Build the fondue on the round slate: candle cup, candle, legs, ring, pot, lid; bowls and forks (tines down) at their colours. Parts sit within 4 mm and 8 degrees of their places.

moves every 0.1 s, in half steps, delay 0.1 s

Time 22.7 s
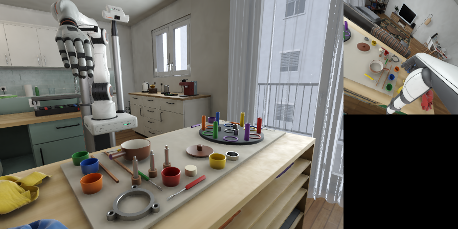C512 R414495427500600499557499418136t521485675i530648677m506649678r482650673l460647646e384433554

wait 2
Ri501500500m501500500r500485502l500497502
Ri503500500m502500500r501441491l502469509
Ri503500500m503500500r502416458l509424494
Rr503430424l510414454
Rr502469435l506446436
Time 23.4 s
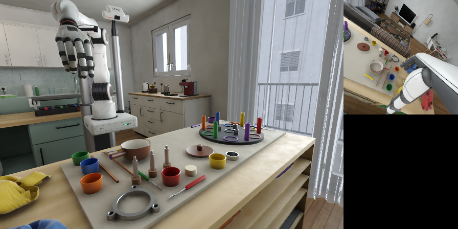C512 R414495427500600499557499418136t521485675i533648677m508649678r484573646l466588650e384433554

Rr501494470l501486452
Ri501500500r501500497l500501478
Ri501498501r501500496l501501491
R512504499t500506501i500491501m500494500
R530512496t500511502i500486501m500488500
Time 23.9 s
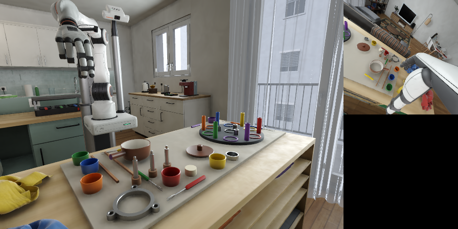C512 R414495427500600499557499418136t521484675i534647677m509649678r486557597l470555586e384433554

R555526491500498500500t500512501i500488500m500488500
R577536488500496500500t500513500i500490499m500488500
R593544485500496500500t500510500i500489500m500488500
R607550484500496500500t500511500i500488500m500488500
R611554484498494498500t500512500i500487500m500488500
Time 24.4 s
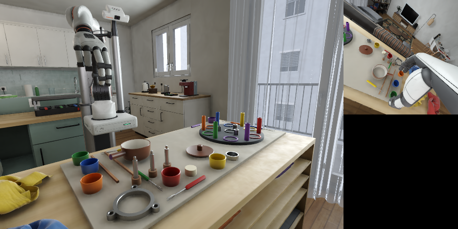C512 R433504423499600500559501419103t521503677i533626678m509629678r486557594l470555585e383432547

R613554484498494498500t500511500i500488500m500488500
R611554484498494498500t500510500i500495500m500488500
R611554484498494498500t500508500i500496500m500495500
R613554484498492496500t500503500m500496500
R611552482498492496500t500503500
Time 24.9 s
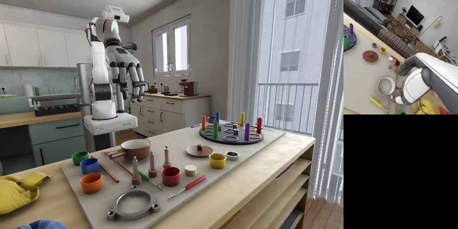C512 R463519418498600501564502423073t521519677i533613678m509613678r486557594l470555585e390432530

R609554484498494496500i500498500m500497500r500500499
R611554484498494496500t500509499i500495500m500495499r500501496l500501497
R613554484496492496500t500502500i500499500m500499500r499500500l500501500
R611552482496492496500t500499500i500502500m500502500l500500501
R609552484498494496500r500500502
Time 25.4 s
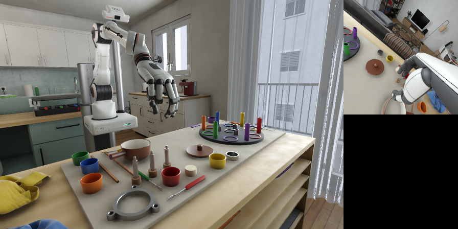C512 R494534413498600500569501428064t522524677i533609678m509609678r486557593l470556583e405438512

R609552484498494496500
R609554484498492496500
R611554482498492496500
R609554482498494496500
R611552482496496496500
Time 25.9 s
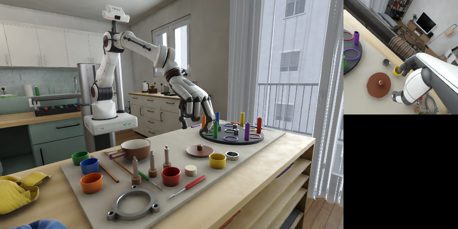C512 R524548408499600501574502433069t521521677i533612678m509612678r486557594l469555585e425453498

R607554482496496496500
R603552483498496496500
R587546485498496496500
R565536487
R545526490
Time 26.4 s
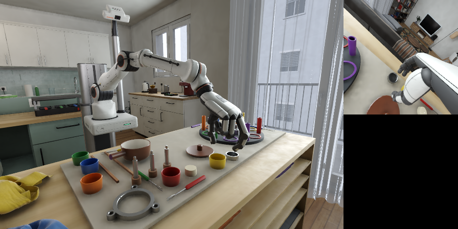C512 R551562404499600501576502435069t521521677i533612678m509612678r486557594l469555585e444479488

R530518494
R516510495
hold
hold
hold
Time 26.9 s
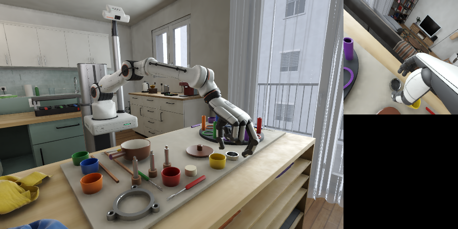C512 R557566403500600500576500435069t521521677i533612678m509612678r486557594l469555585e449491486

R496498500
Rt500501500
R496504502500498500500t500507500i500494500m500494500
R496510506498498500500t500513500i500488500m500488500
R494516506t500512500i500488500m500488500
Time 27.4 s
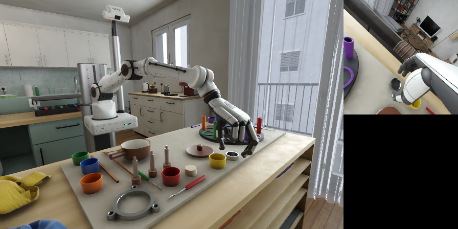C512 R557567403500600500577500436062t521525677i533609678m509609678r486557594l469555585e449491486

R494514504t500501500i500498500m500498500
R496512502t500503499i500498499m500499499r500500499l501500499
R498512502t500501500i500497500m500497500r499500500l501500500
R498506502t500504500
Rt500498500i500497500m500496500
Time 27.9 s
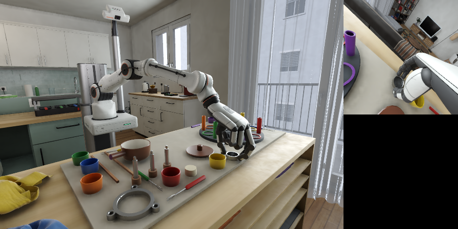C512 R557572404500600499577499436044t521533676i533599678m509599678r486557594l470555584e449490486

Rt500503500i500499500m501500500
Rt500508498i500497499m500498499r500501497l500501497
Rt501513498i499496499m500496499r501500496l501500496
Ri499495499r500500496l501501496
Rt501511498i499493499m500495498r500500496l501501496
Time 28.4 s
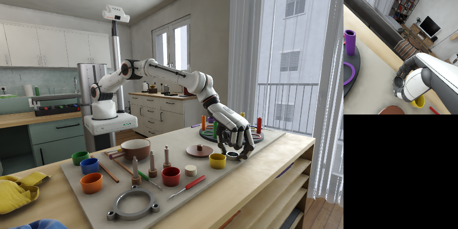C512 R557572404500600499577499436040t521536676i533598678m509597678r486557591l470556582e449490486

Rm500494498r500500496l501501496
Rr500501496
Rr500501496l500501497
hold
R494496502r500501496l500501497
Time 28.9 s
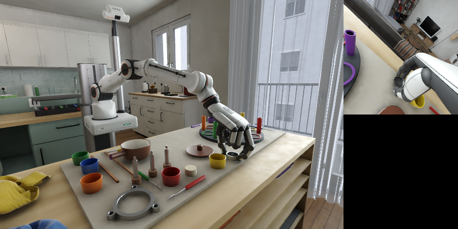C512 R557572404500600499577499436040t521536676i533597678m509597677r486558585l470558576e449490486

hold
Rm500495499r500501497l500501497
hold
Rr499502498
R498492500
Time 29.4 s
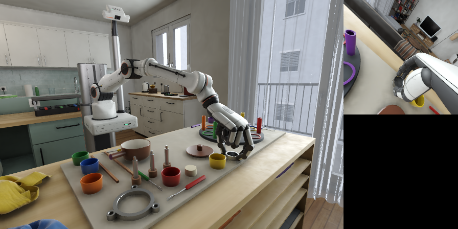C512 R556572404500600499577499436040t521536676i533597678m509597678r486559580l469559573e449489486

R498476500
R498462504500498498500
R503450520500492498500
R508452542500488500500
R518454571500482500500
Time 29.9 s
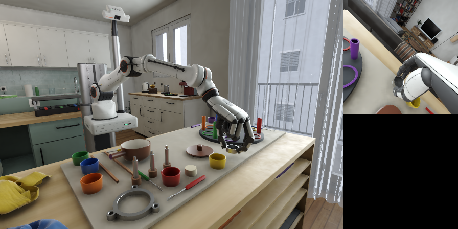C512 R557564406501600499579499439040t521536676i533597678m509597678r486560580l469559572e448486487

R523458591500476500500
R527462604500470502500
R528468608502466502500
R528472610502464500500
R528474608502464500500
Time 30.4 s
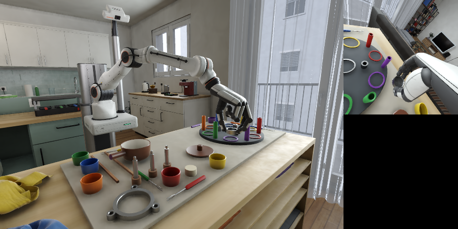C512 R565554432500600498592499461040t521536676i533597678m509597678r486560580l469559572e447474497

R528476612502462500500
R528482612502464500500
R528494608502466500500
R530506610504468500500
R525526593504472500500
